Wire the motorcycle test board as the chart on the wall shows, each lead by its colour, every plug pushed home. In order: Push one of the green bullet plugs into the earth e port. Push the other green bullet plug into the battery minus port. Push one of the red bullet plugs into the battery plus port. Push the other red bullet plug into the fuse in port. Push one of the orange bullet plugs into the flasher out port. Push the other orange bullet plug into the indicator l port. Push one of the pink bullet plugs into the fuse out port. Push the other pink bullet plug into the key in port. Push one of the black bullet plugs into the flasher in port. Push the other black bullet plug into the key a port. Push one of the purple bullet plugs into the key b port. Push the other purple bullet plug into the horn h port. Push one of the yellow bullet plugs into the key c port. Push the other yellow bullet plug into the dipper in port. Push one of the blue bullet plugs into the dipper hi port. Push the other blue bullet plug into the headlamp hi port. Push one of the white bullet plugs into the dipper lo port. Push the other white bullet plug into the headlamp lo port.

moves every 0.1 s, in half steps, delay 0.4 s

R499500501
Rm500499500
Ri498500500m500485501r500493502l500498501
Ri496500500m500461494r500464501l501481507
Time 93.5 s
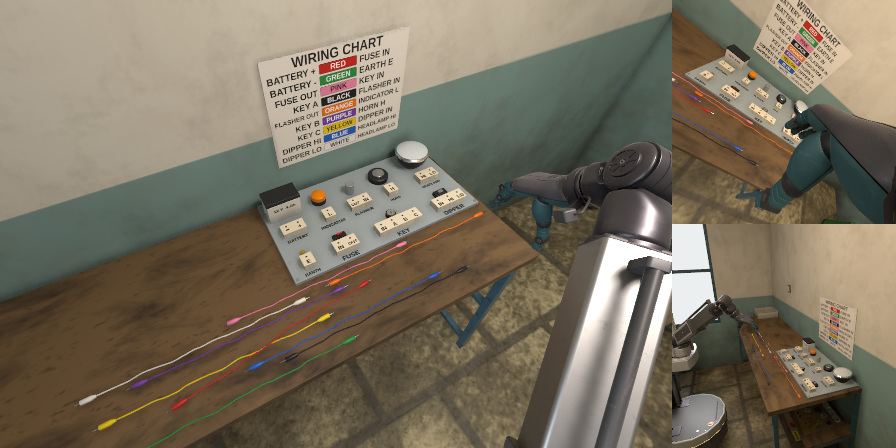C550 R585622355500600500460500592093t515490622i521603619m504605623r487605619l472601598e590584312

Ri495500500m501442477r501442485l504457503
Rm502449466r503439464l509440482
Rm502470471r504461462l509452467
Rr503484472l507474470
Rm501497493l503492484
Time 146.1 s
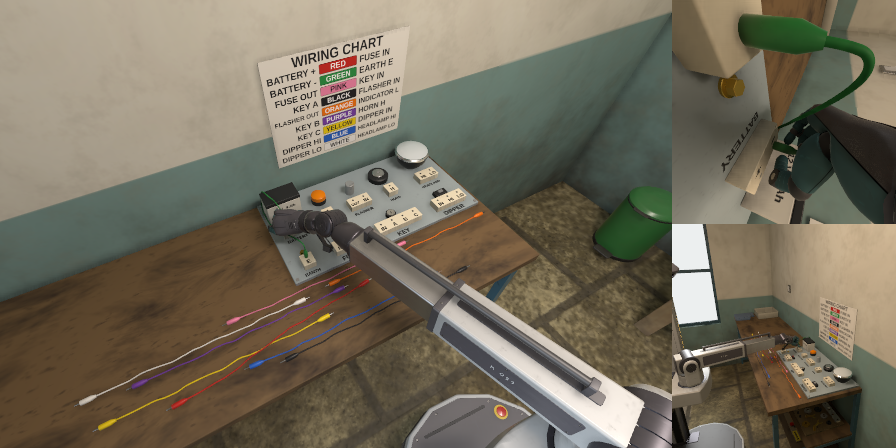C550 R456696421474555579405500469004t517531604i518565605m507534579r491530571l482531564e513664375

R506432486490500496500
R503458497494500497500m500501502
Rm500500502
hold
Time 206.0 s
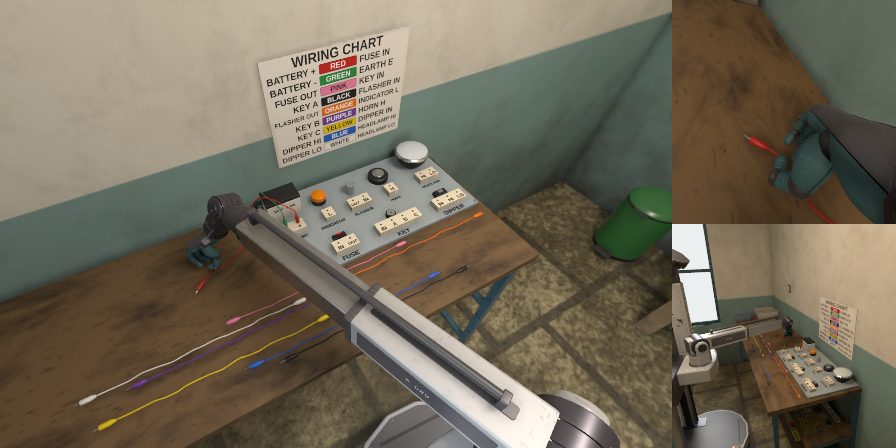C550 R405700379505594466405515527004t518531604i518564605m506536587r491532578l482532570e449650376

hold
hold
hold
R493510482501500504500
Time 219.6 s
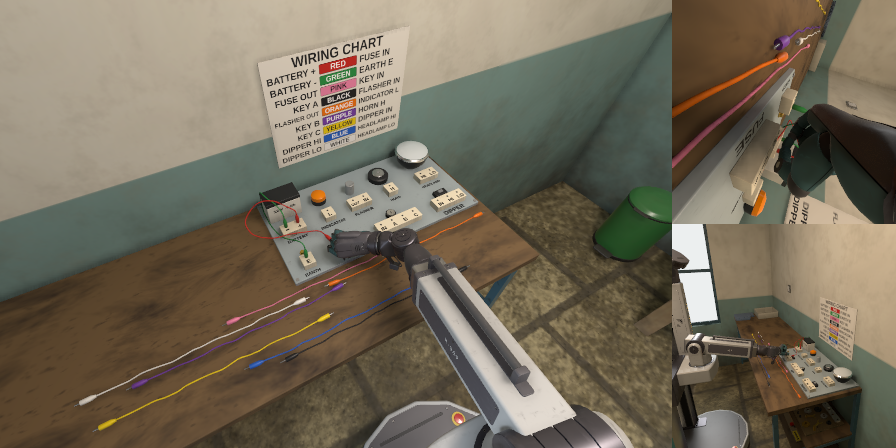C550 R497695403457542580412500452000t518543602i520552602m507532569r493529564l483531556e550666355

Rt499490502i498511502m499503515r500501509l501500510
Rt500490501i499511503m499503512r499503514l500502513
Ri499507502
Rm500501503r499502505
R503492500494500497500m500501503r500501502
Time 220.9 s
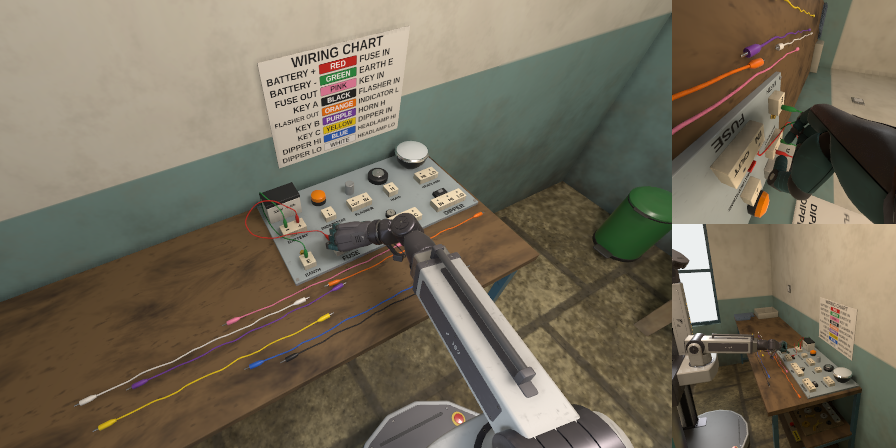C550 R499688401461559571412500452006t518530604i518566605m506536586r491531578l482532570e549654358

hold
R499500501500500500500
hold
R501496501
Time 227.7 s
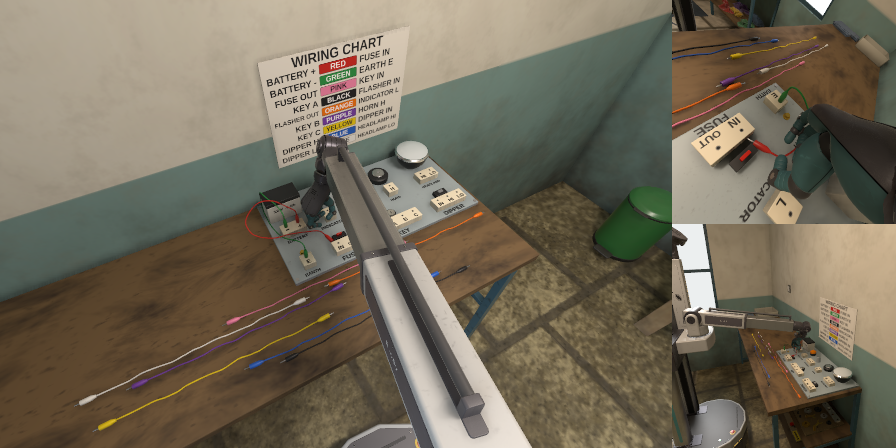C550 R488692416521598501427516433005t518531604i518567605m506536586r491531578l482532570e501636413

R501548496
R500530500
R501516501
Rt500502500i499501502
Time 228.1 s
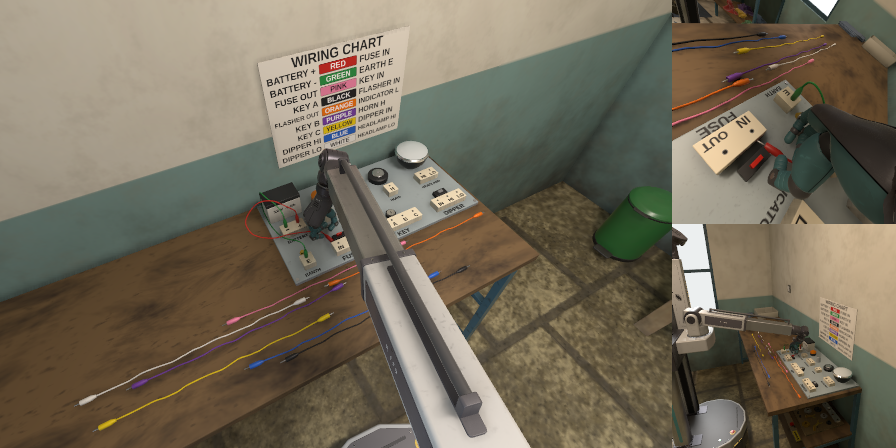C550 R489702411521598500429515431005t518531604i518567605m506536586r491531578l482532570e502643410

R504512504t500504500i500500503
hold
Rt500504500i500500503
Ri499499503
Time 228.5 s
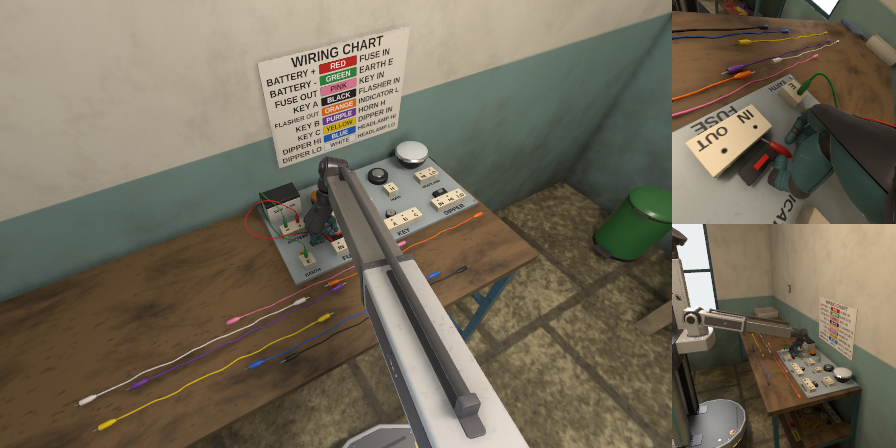C550 R489706411520598500429515431004t518531604i519563602m506536586r491531578l482532570e502649409

Rt500503500
Rt500500501i499503503
Rt500500499i499502502m500500499r500500498l501500500
Rt501503498i500499501m500498496r500499496l501499497
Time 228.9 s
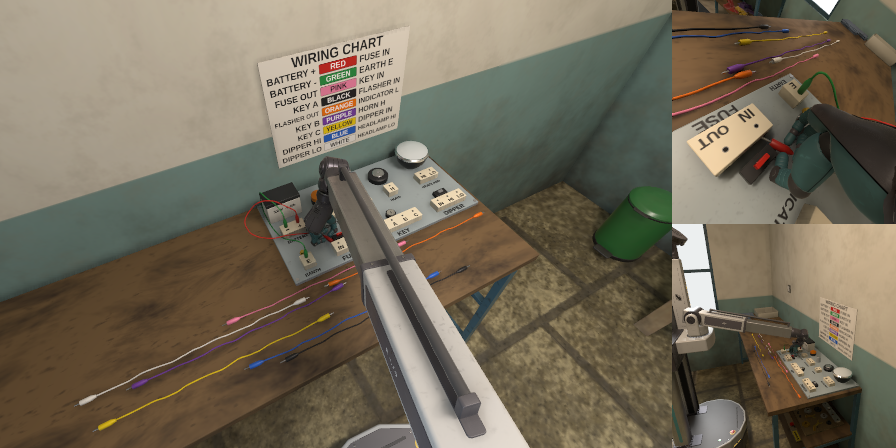C550 R489707411520598500429515431000t518535604i520560601m506536586r491531578l482532570e502649409

Rl502499496
Rt500504499i500498501m500498496r500499496
Rm500498496r500499496l502500496
Ri500498501m500498496r500499496l501500496
Rm500499496r500499496l501499496
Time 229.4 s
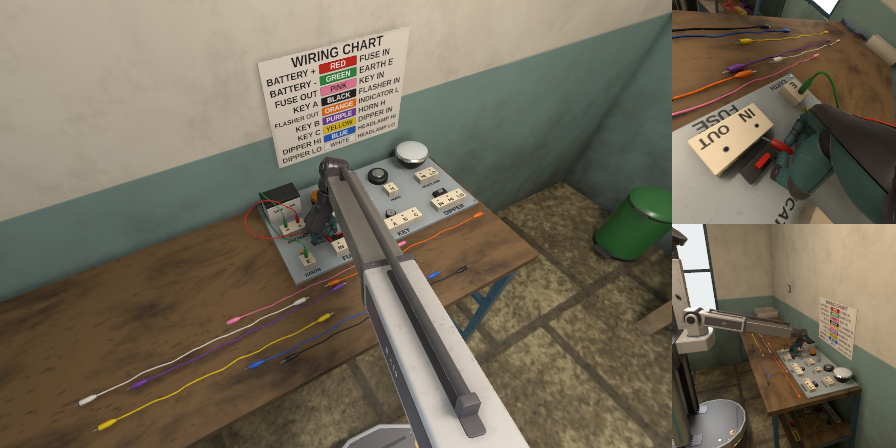C550 R489707411521598500429515431000t518536603i519559601m506536585r492531577l482532569e502649409

Rm500499496r500499496l501499496
R501504501t500505498i500495499m500499496r500499496l501500497
R501494501t500508497i501493498m500499496r500499496
R501484501t501508496i502492497m500499496r500499496l500501498
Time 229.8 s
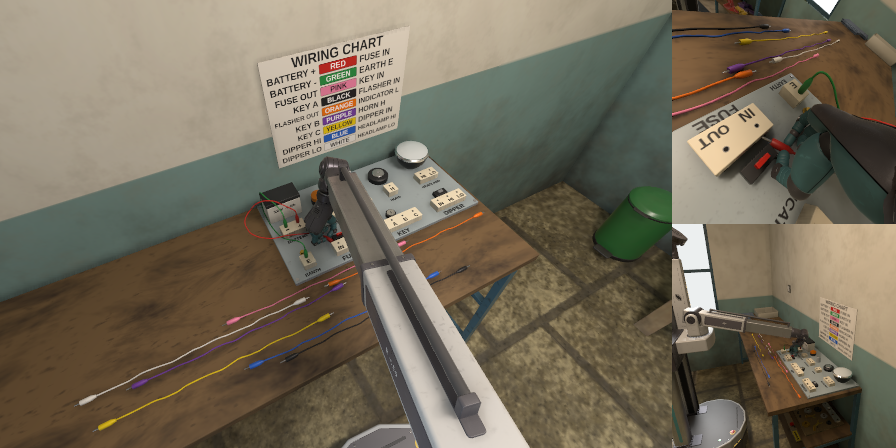C550 R489707411521598500429515431000t518537603i519558601m506533580r492530573l483531564e502649409

R501472501504502501500t501510495i502491496r500500496
R501464501513508507500t501509495i501492496m500500497l500501498
R504462501523514511500
R506462500531520514500r500500497
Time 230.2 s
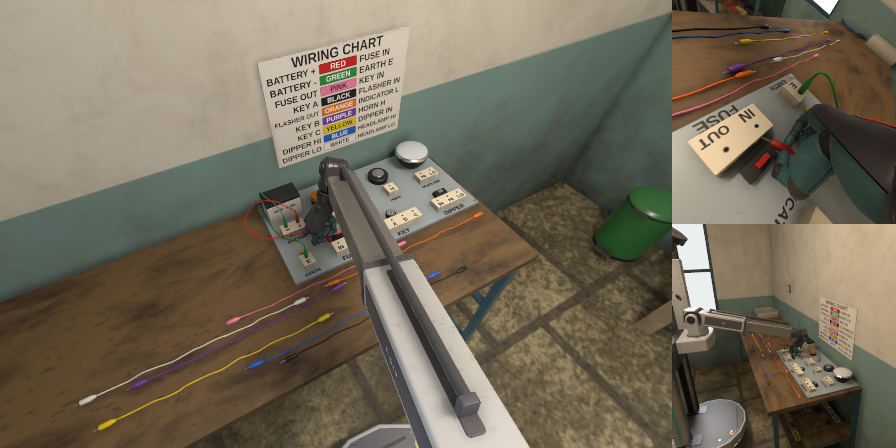C550 R489706411521598500429515431000t517537603i519558602m507532575r492529568l484530559e502649409

R507462499538522513500m500501498
R506460497541522513500
R504460499544522510500t502510494i502491495
R504462499544522507500
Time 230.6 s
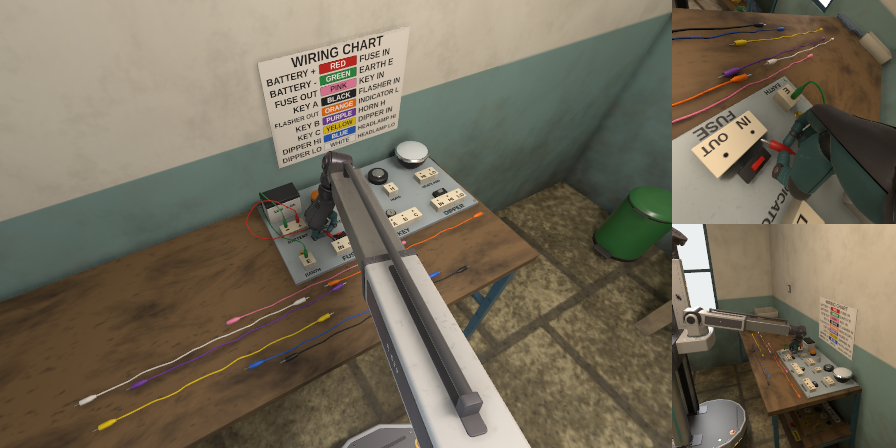C550 R490699411517598508425518437000t517537604i519558603m507532572r492529565l483531557e505641404

R504462499542520506500
R504462499540522506500
R507460499537528506500
R508458497534532506500
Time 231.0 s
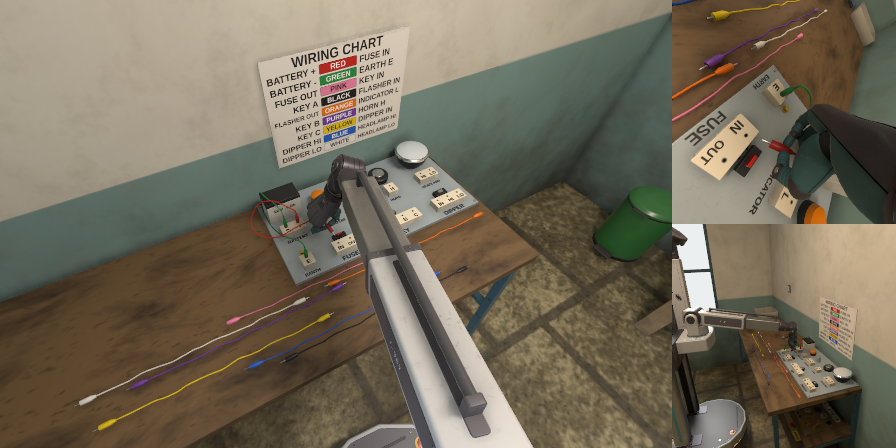C550 R491691412512593534414527457000t517537604i519558603m507532570r492528564l483531556e512633386

R508458497530534507500
R508458497527538507500
R510458499527540507500
R513462499525542506500
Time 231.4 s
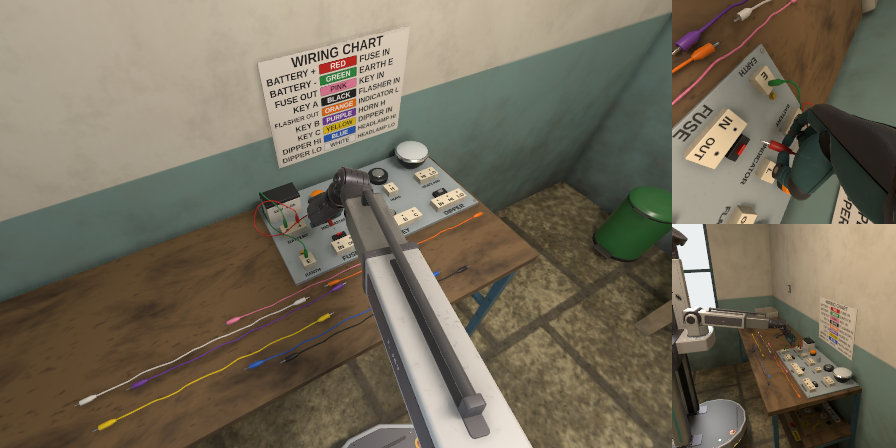C550 R492682412517580557407533482000t517537604i520557603m507532570r492528564l483531556e514628368

R517466497524542507500
R524482496521546513500
R530506493517546520500
R527534493513542524500
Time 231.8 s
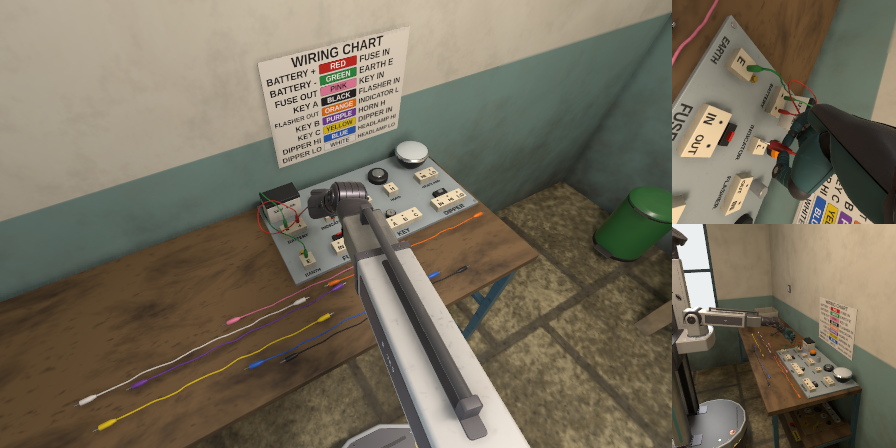C550 R494674412529570565405529511000t517537604i520557603m507532570r492528564l483531556e512625354

R521564496510536524500
R513580499507526518500
R506580500504514510500
R501562499501506504500
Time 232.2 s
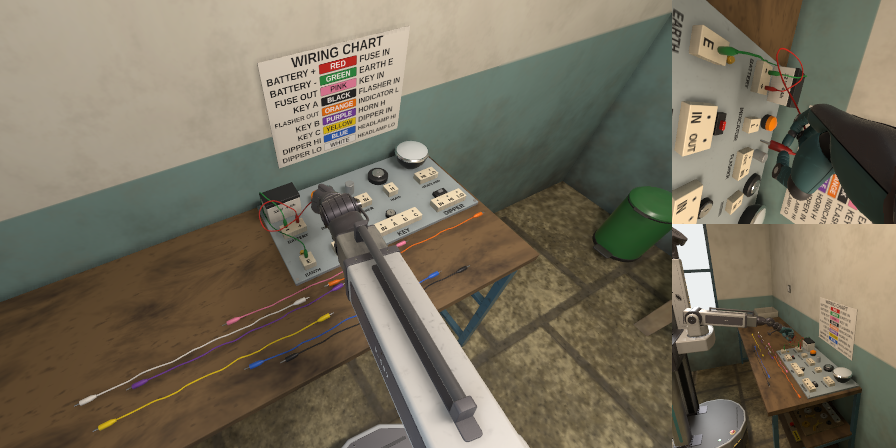C550 R500668411546563563414515549000t517537604i520557603m507532570r492528564l483531556e509627345

R500538500
R501520501
R501514501
hold
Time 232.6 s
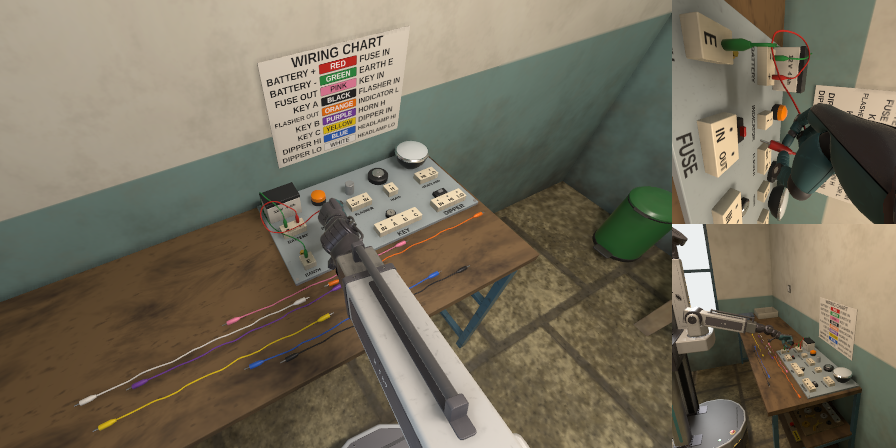C550 R503683410550565557424500565000t517537604i520557603m507532570r492528564l483531556e509641342

R499504501
Rt503510495i501491494
hold
R501500501
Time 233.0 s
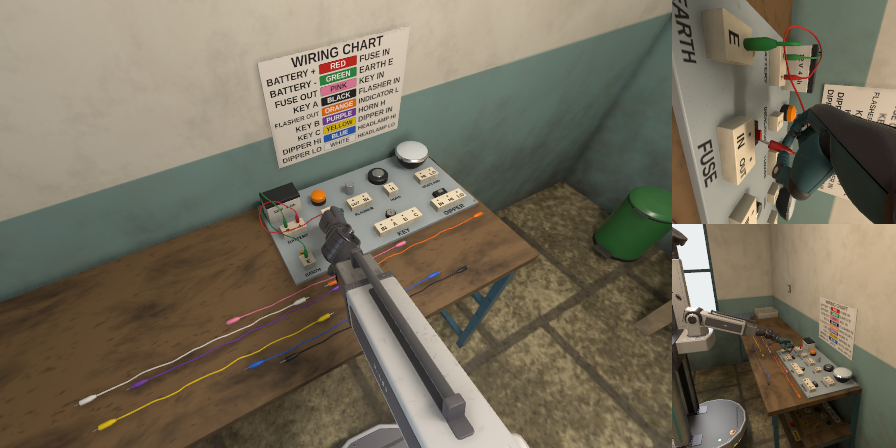C550 R503689409550565557425500566000t517537604i520557603m507532570r492528564l483531556e509646343

Rt502511494i499491495
Rt502510495i498493496
Rt502507497i498495498
Rt502506497i500497498
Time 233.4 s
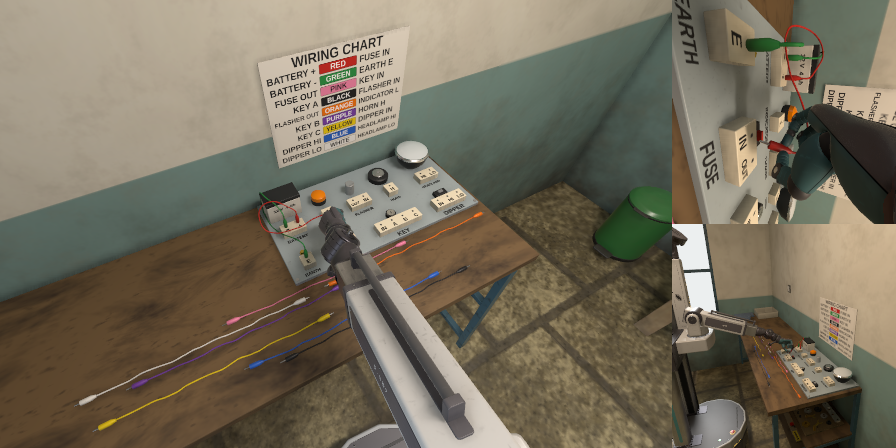C550 R503690409550566557425500566000t518537604i522556602m507532570r492528564l483531556e509646343

hold
hold
Ri500496498
R501502501
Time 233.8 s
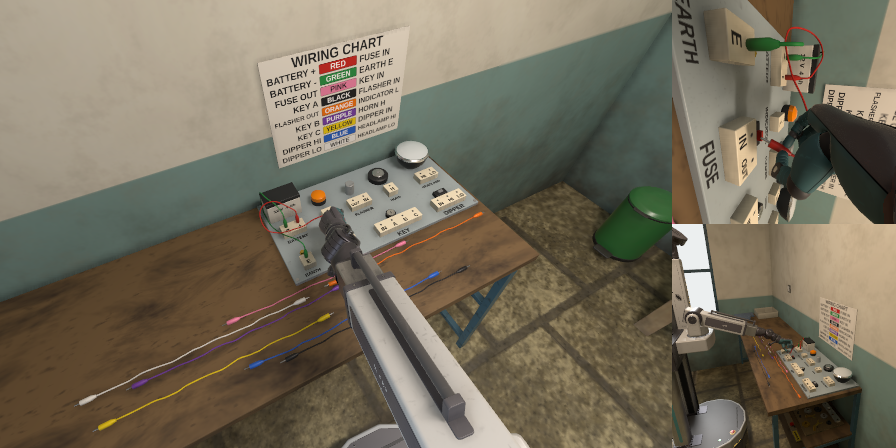C550 R503690409550566557425500566000t518537605i519556602m507532570r492528564l483531556e509646343

R506508497501500504500
R506514494501500507500
R504514496500500506500
R503510500
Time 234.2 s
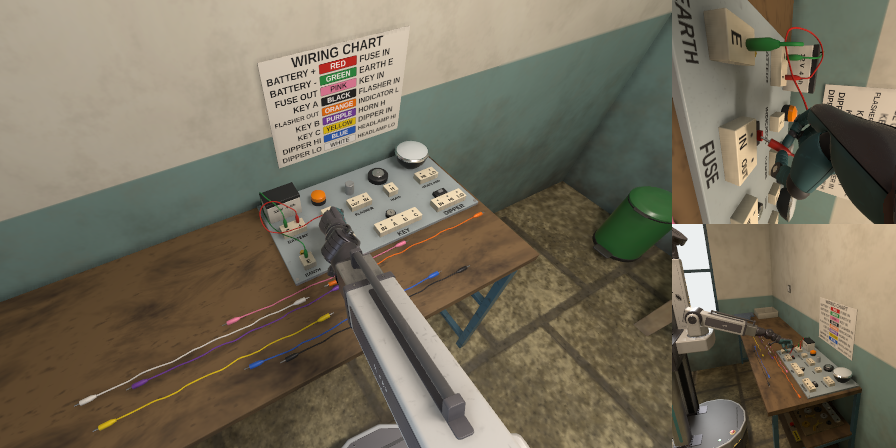C550 R503690409550566557425500566000t519537605i520557602m507532570r492528564l483531556e509646343

hold
hold
R500502503
hold
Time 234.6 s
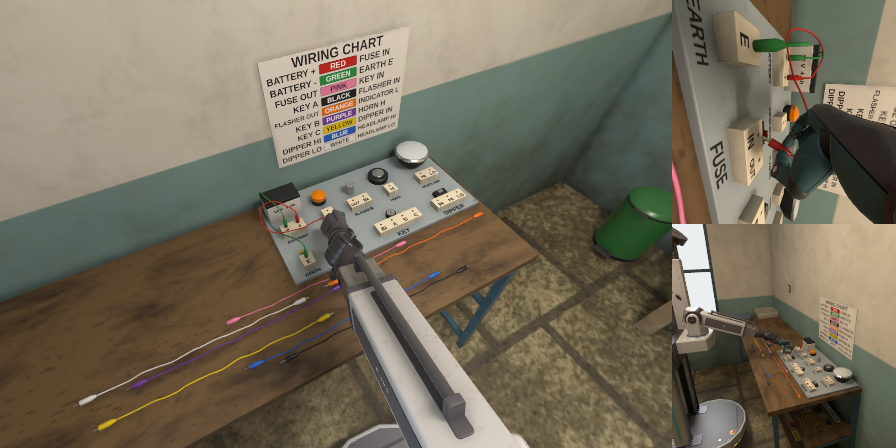C550 R504692408548567557425497566000t519537605i519557602m507532570r492528564l483531556e510648341

hold
R500500500501500499500
R499500499504500493500t500505497i501497498m500500501l501500502
R496498496507500487500t500504498i501497499m500500503r499501500l501500503
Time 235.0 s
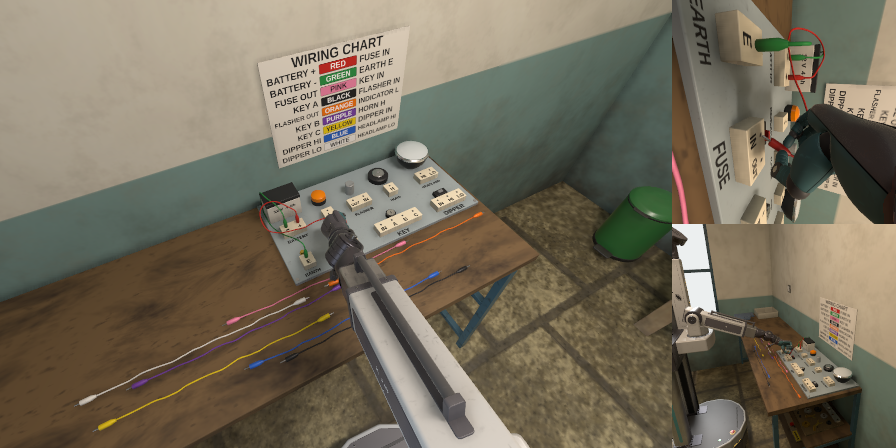C550 R504692408547567557425497566000t519537605i519557602m507532570r492528564l483531556e511649342

R494496494510500484500m500500504r499501501l501500504
R496496493510500484500t500503498i500498499m500501504r499501502l500500504
R497500497507500490500m500501504l500500504
R496502499r500500501
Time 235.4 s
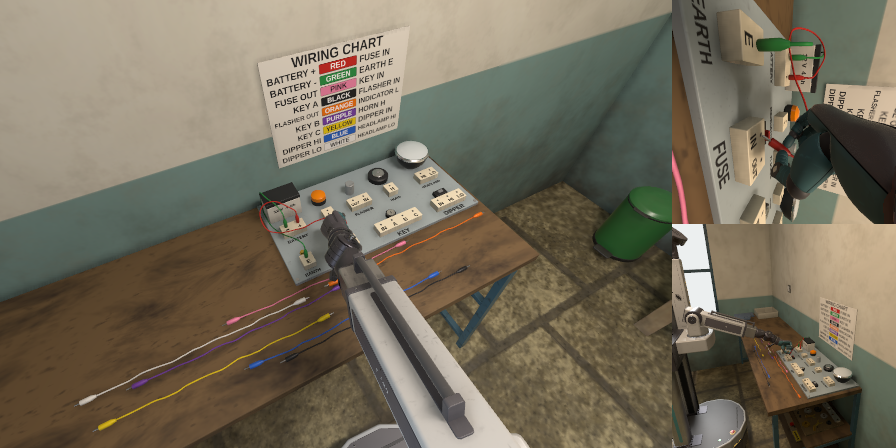C550 R504692408548566558425497566000t519537605i519557602m507532570r492528564l483531556e510649341

R497504500m500500503r500500501l501500503
R500506500501500499500r500500501l501500503
R500506497510502490500
R497504494518500482500
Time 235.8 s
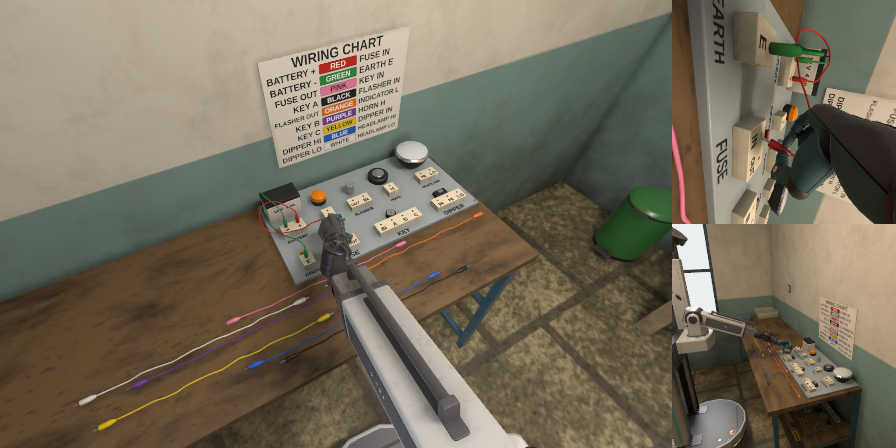C550 R503691407555556562425501566000t518537605i519557603m507533574r492529567l483531560e507651338

R493502493523500480500i500497499
R490500493524500482500t501504498i501496498m500500499r500500498
R492500494517500486500m500500498r500500497l501500499
R493500496510500493500t501505498m500500497r500500496l501500498
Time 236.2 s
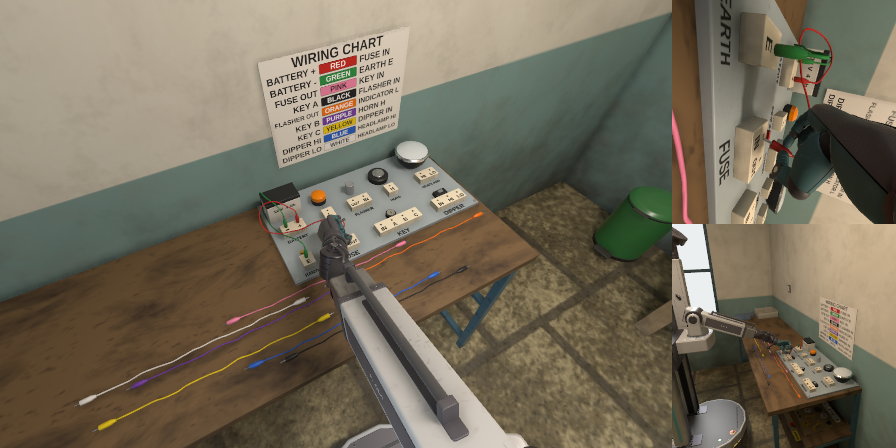C550 R503692407557552563425501566000t518537604i519557603m507533577r492530570l483531562e505653337

R494500494t500503499i500497499
R494500494i500498499m500500501r500500498l500500501
R497500497r499500500l500500503
Rm500501503r500500501
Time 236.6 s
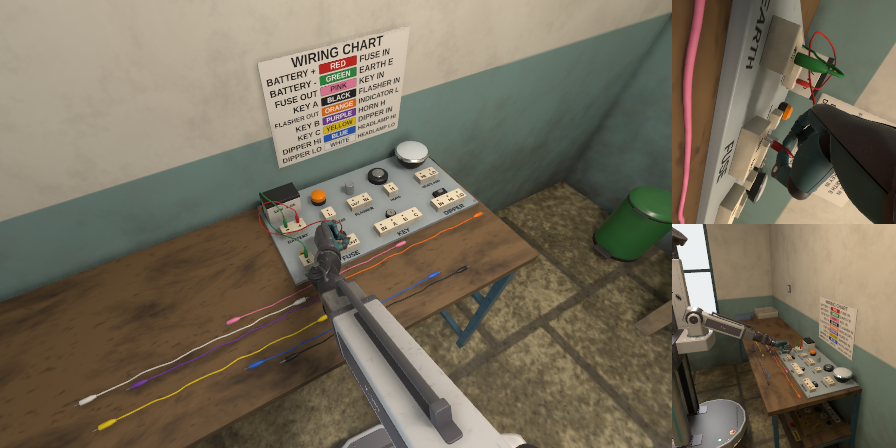C550 R501691405562534570425501566000t518537604i520557603m507533576r492530570l483531562e501659333

hold
hold
hold
hold
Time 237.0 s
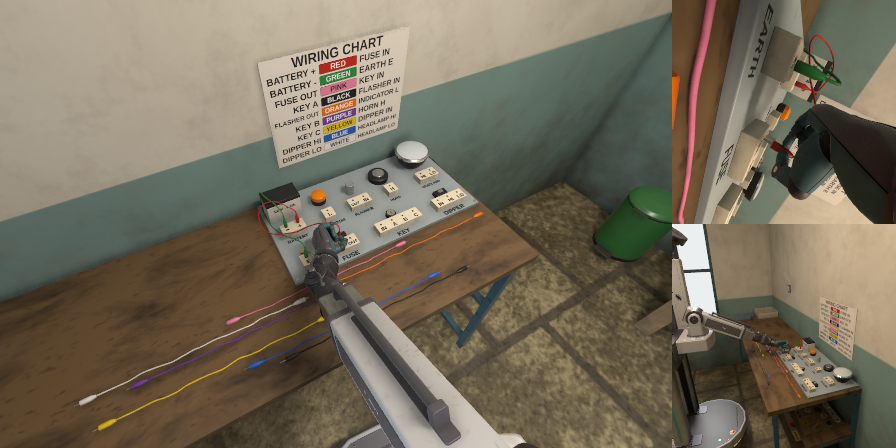C550 R500691404563532571425500566000t518537605i519557603m507533576r492529568l483531560e500660331

hold
R500502503
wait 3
R504502501
R506502500
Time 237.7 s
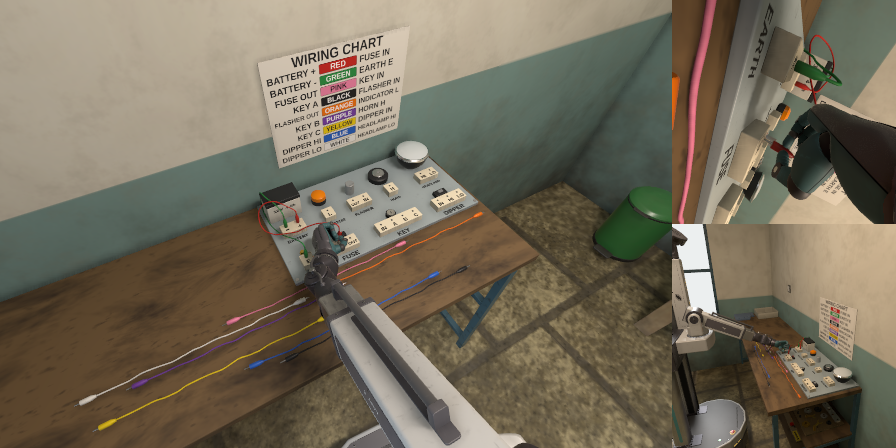C550 R500691404563533571425500566000t518537605i519557603m507534577r492529570l483531562e500660332

R504504501
R501504501
R501504501
hold
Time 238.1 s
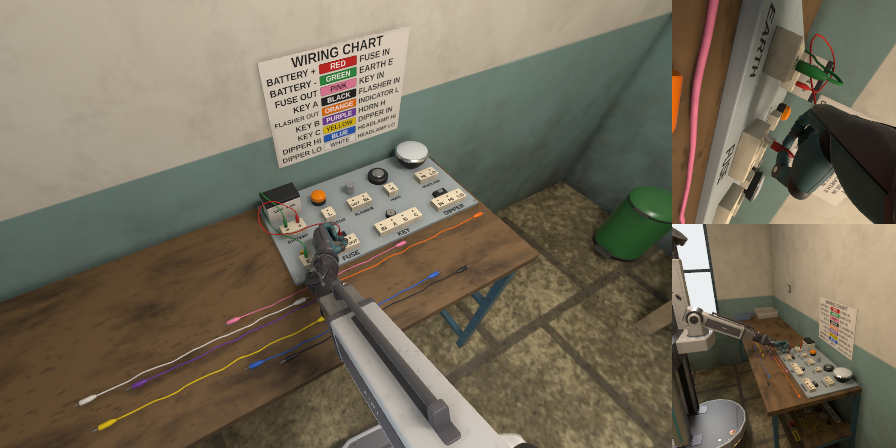C550 R501691404563533571425500566000t518538605i519557603m507534577r492529570l483531562e501660332

hold
Rt500504497l501500502
Rt501505496i501496498l501500501
R497502503499500493500t501509494i501493496m500499499r500500498l501500500
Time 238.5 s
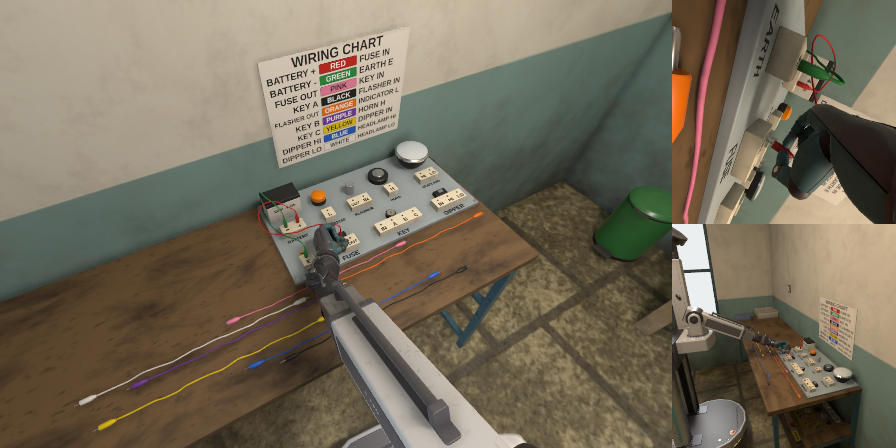C550 R501692404563533571425500566000t518538605i519557603m507534577r492529570l483531562e501661331

R494502503497500489500t501508495m500499496r500500496l501500498
Rt501507496i501494497l501500497
R499502501500498497500m500499496r499499496l501500497
Rm500500496r499500496
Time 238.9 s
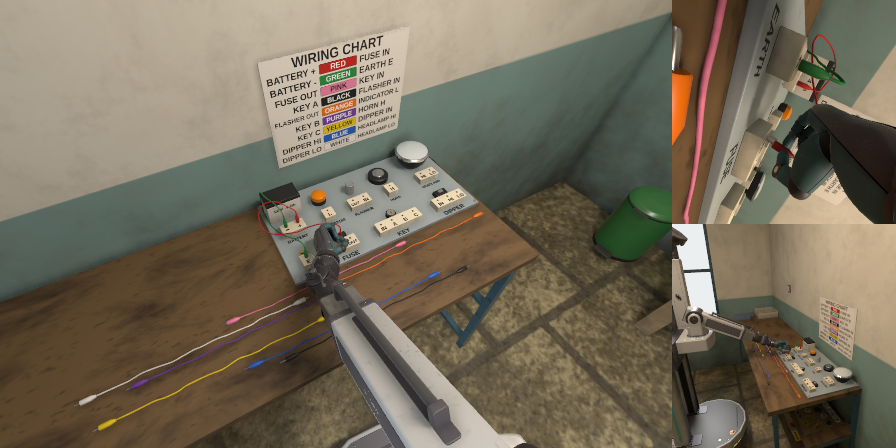C550 R501692404563532571425501566000t517538604i519557603m507534577r492529570l483531562e501661331

Rt501508496r499500496l500500498
Rt502509495i502493496m500500498r500500497
Rt502510494i502491495
R500504503t502512493i502490494
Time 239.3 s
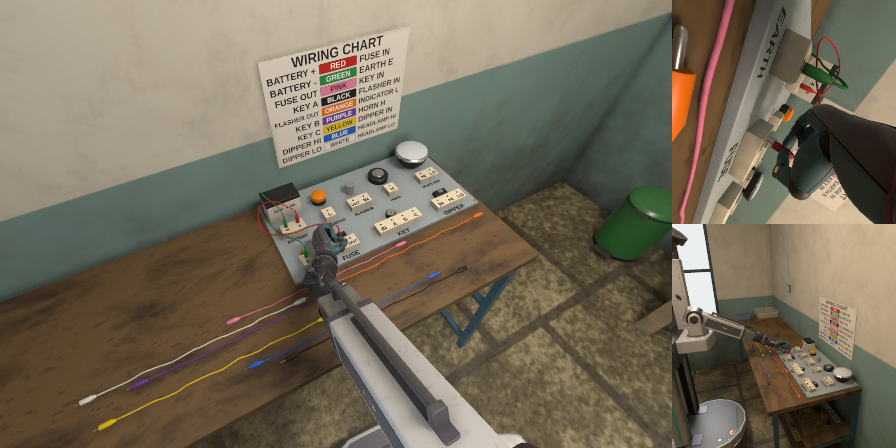C550 R500692404564530571425505566000t517538604i519557603m507533573r492529567l483531559e500661332

R500506503t502513492i501489493
R501508501t502514491i500488492
R500508500t503514491i500488491
R500508500
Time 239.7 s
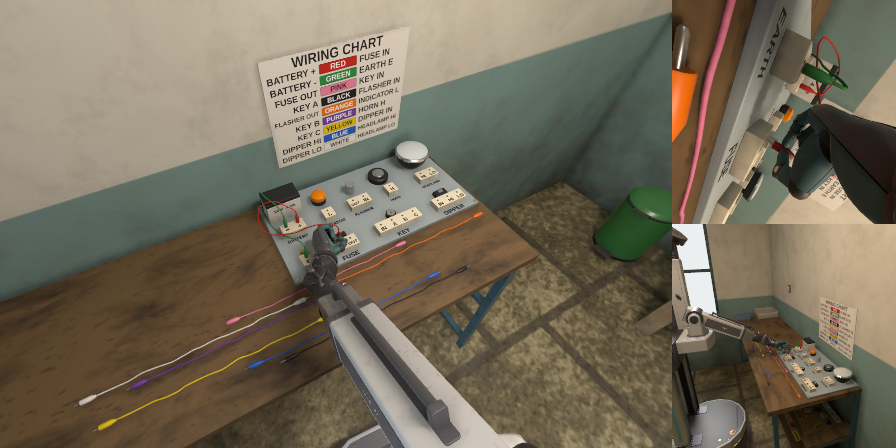C550 R500692404564530571425505566000t517538604i521557603m507533570r492529564l483530557e500661332

R501510501
R500510503
hold
hold
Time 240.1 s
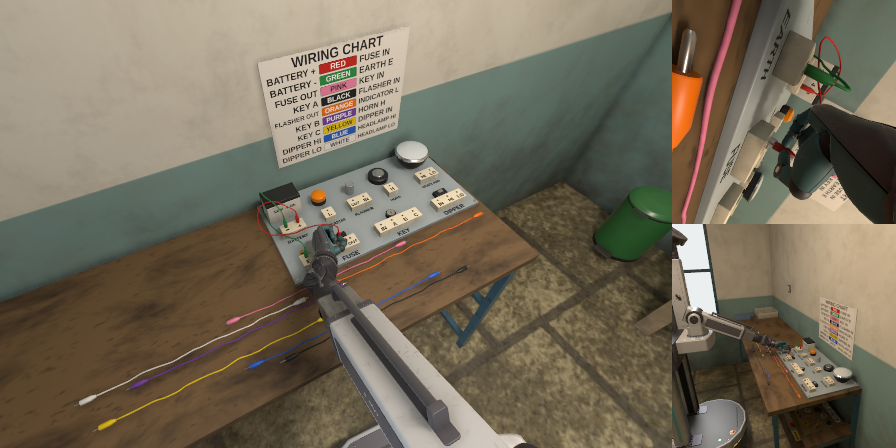C550 R500693404564530571425505566000t516539604i520557603m507533570r492529564l483530557e500661332

hold
hold
hold
hold
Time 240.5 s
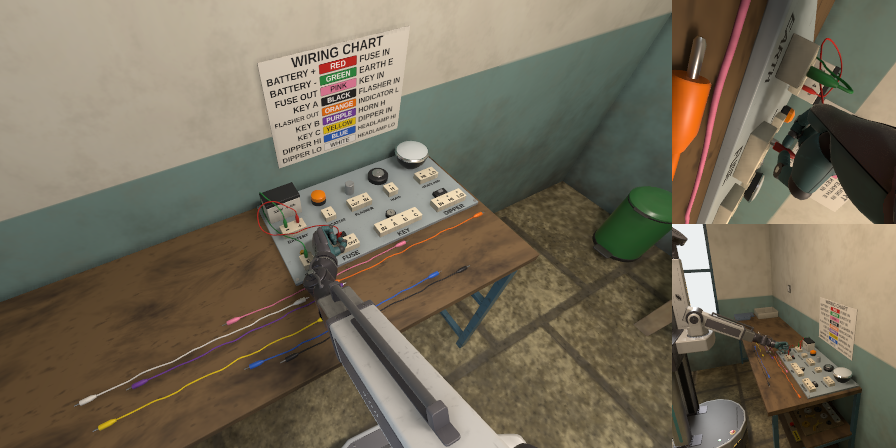C550 R500693404564530571425505566000t516538605i520557603m507533570r492529564l483530557e500662332

R500504503499500499500
hold
R501502501
R501504501
hold
R500506503
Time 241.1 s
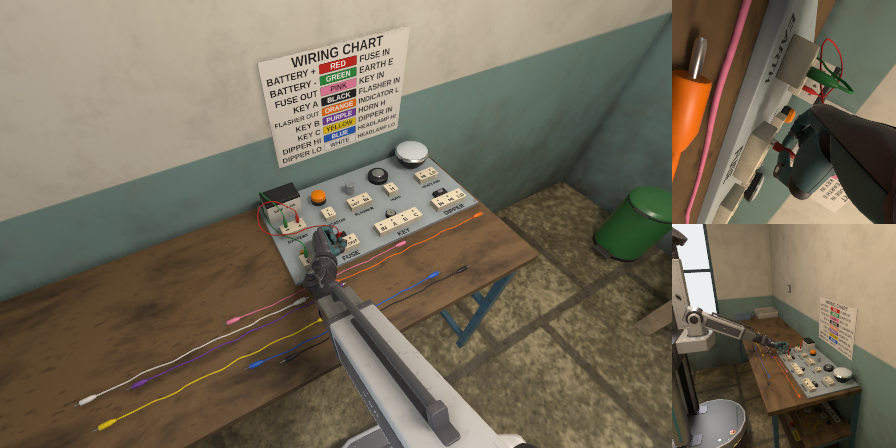C550 R500693404564530571425506566000t516538604i520557603m507533570r492529564l483530557e499662332

R499506504t505514490i502488492
R500508503
hold
R501508504
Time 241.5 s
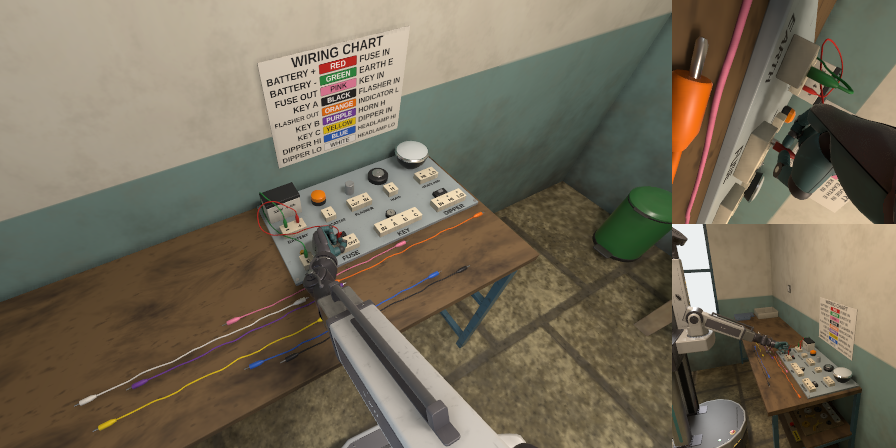C550 R500694404564530571425506566000t516538604i520557603m507533570r492529564l483530557e499662332

hold
R500510503
hold
R500508503
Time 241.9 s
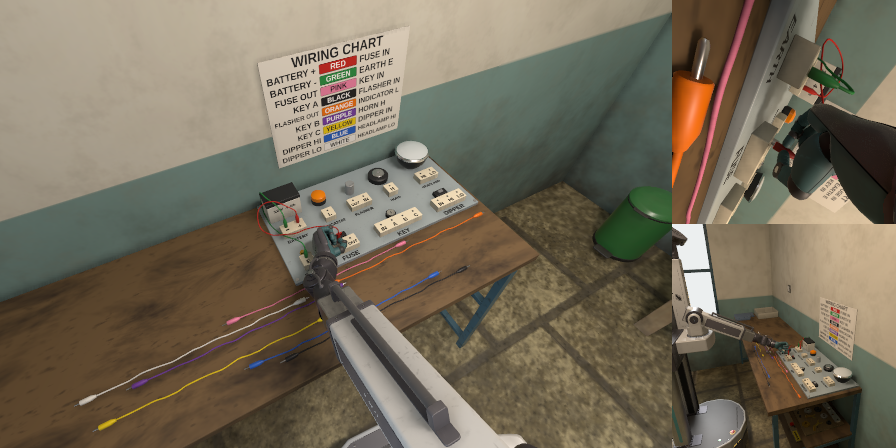C550 R500694404564530571425506566000t517538604i519556603m507533570r492529564l483530557e499662332

hold
Rt504517489i503487491
Rt506524481i505480484m500500501l501500501
Rt506526479i506479482
Rt506527478i506479481m500500499
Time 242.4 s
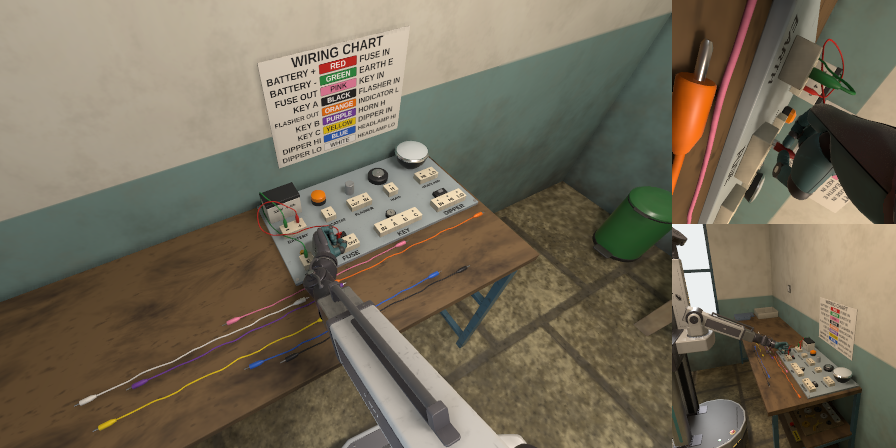C550 R500694404564530571425506566000t517538604i519556603m507533570r492529564l483530557e499663332

Rm500500499
R501510504
R501516504
R501520504
R503522506
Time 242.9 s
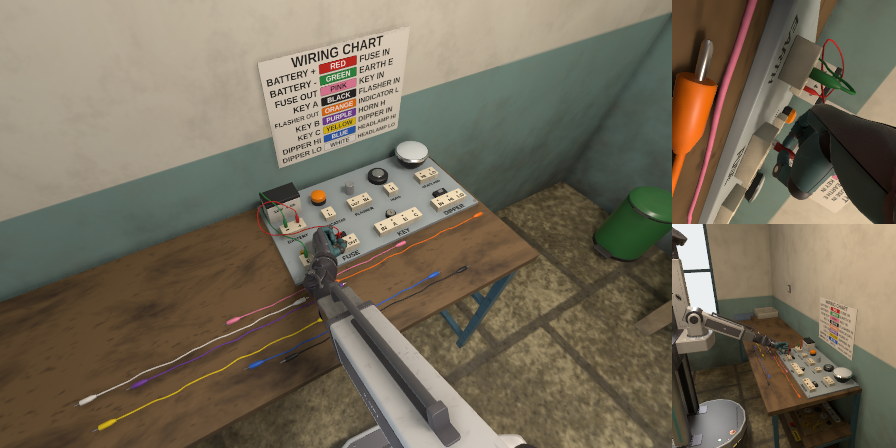C550 R500694404564530571425506566000t517538604i519556603m507533570r492529564l483530557e499663332

R503524506t506526478i506478481l501501500
R503524506
R503520508
R503518508
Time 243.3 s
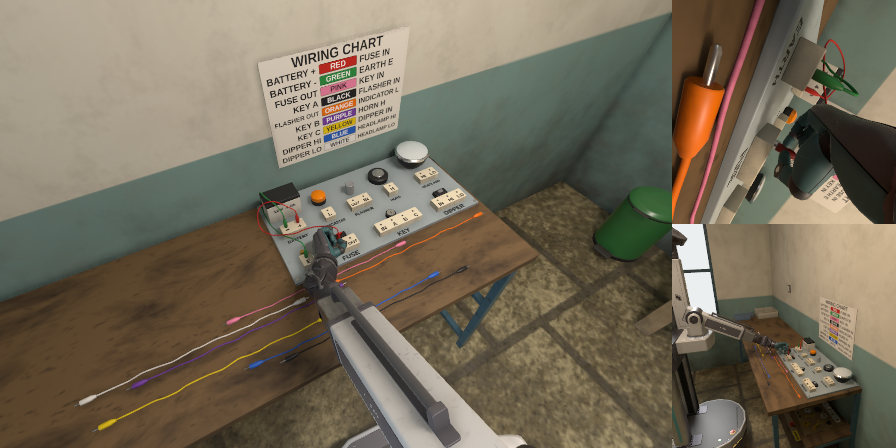C550 R500695404564530571425506566000t515539604i519556603m507533570r492529564l483530557e499664332

hold
hold
R503510506t507523483i505481484
R501504504497502500500t507519487i504484488m500500499r500500498l500500499
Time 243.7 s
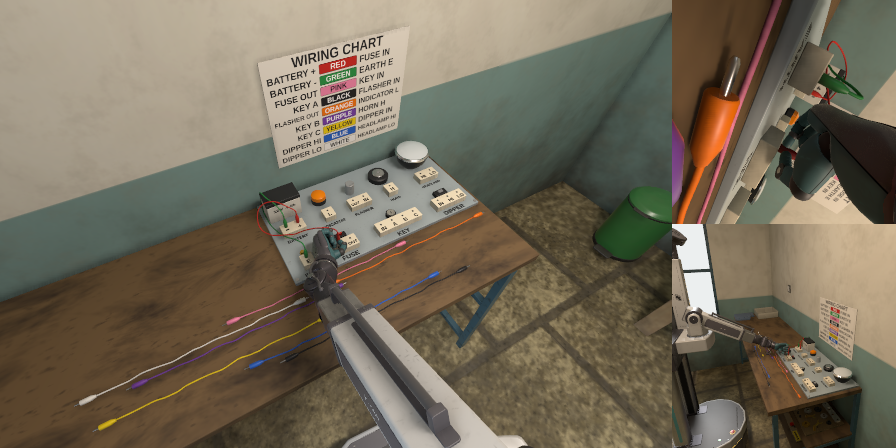C550 R500697404564530571425505566000t514539604i519556603m507533570r492529564l483531556e499665332

R501500504490502507500t506514491i503488492
R501498504482502516500t505510494i502492495
R503498506475502520500t503508496i501494497l501500501
R503496506473502521500t503507496i501495497
R501496504483502514500t503506497i500496498r499500500
Rt502505497m500500501
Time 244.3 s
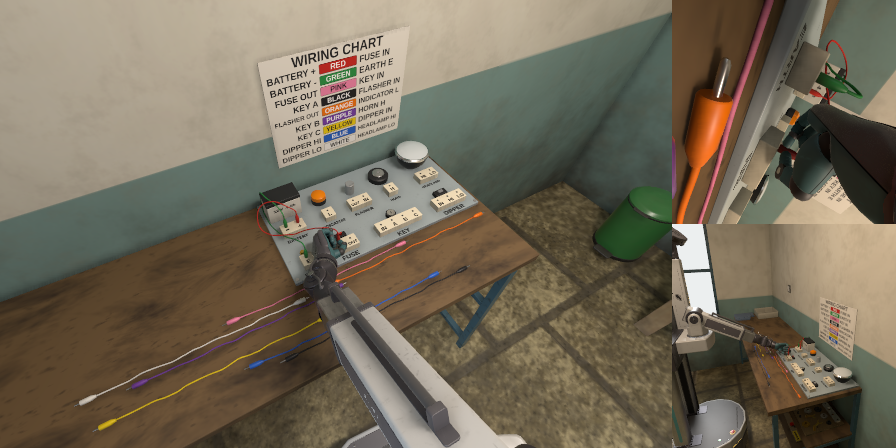C550 R500697403564534569425506566000t515538604i519556603m507532569r492529563l483531555e500663332

Ri500497499m500500502r499500501l501500502
R501500504499500501500t501505498m500500503r500501501l501500503
Ri500498499m500501504r500501502l501500504
Rm500501504r500501502l501500504
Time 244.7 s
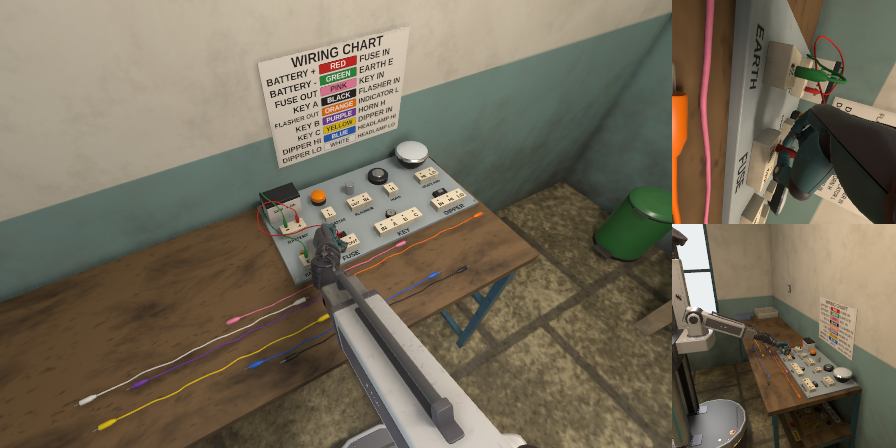C550 R500697403559552562425506566000t517538604i520557603m507532569r492529563l483531556e502655335

Rt500504498l500500502
Rt500502499i500501500m500501503r499500503l501500504
Rt500497499i499504501m499502505r499500506l501500505
Rt500494500i499507502m499502507r499501504l500501507
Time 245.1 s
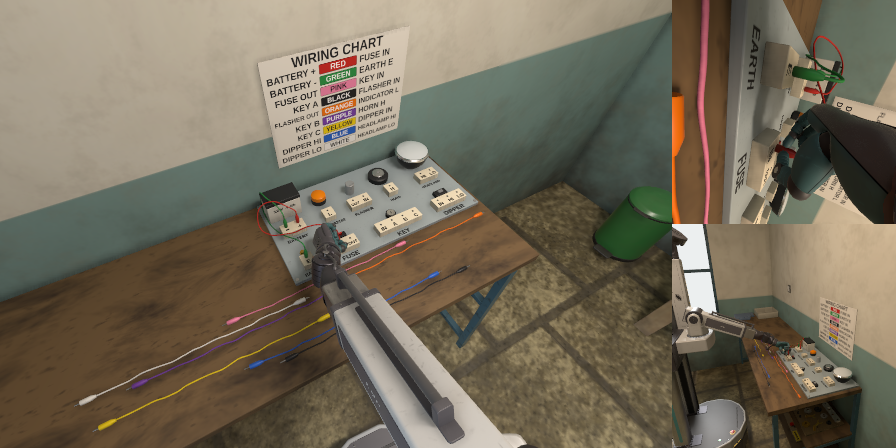C550 R500696403558553561425506566000t517537605i519557603m507532572r492529565l483531558e502655336

Rt500494501i499507502m500502506r500501503
Rt500496500r500501504
Rm500501503r500501505l500501502
Rt500500499r499502506l500501502
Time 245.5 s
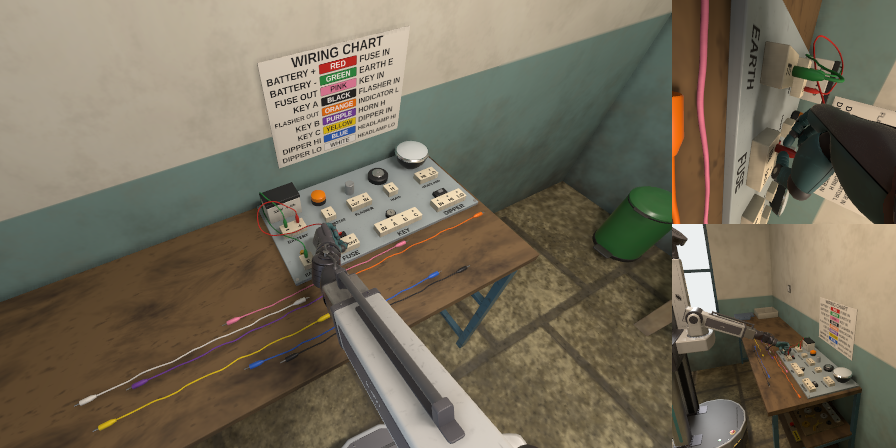C550 R500696403558553561425506566000t517536604i519558603m507534576r492530570l483531562e502655336

R500500500m500501502r499502506l500501504
R491494492499500501500i500499500m500500502
R483484483497500503500
R474460475493500507500
R473436473490500510500m500500502r501499499
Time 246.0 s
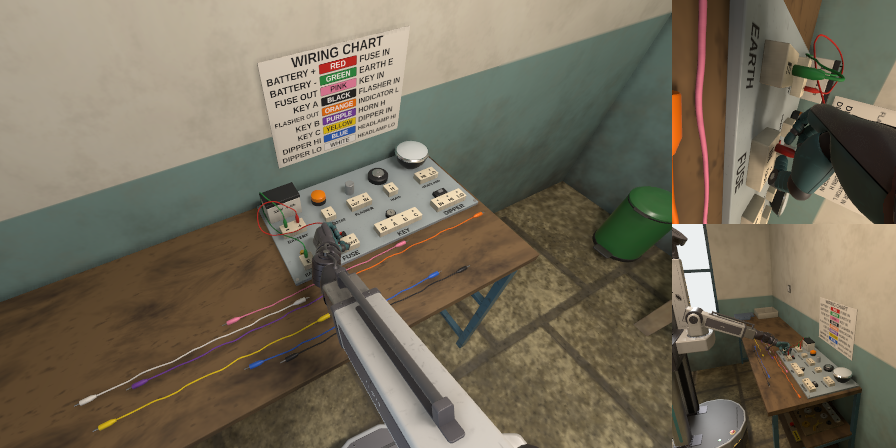C550 R500696404558553561425506566005t517530604i518565605m507536584r491531577l482532567e502655336

R480428480487502510500r501499498
R489432489489502509500r500499497
R494460497494500506500
hold
